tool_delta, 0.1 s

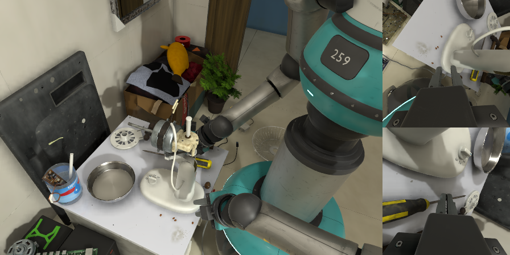R -21 710 579, -64 76 8, -76 -65 9, 2. L 59 646 350, -33 82 46, -21 -54 81, 20. Camera 752, 4 70 72, 100 -6 0

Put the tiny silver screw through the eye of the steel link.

R501504502495498453498
